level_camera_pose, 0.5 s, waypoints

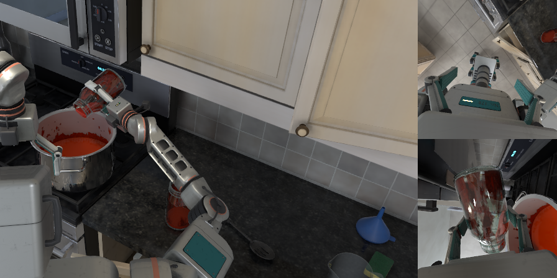R -304 856 1320, -72 2 69, 25 94 23, 95. L -363 747 790, 0 100 0, 98 0 18, 144. Camera 2115, 6 60 79, 99 -10 0
R424714580428502569525594523095 L409687447500600500598500518144

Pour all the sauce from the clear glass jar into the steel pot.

R424713580428502569519597517075
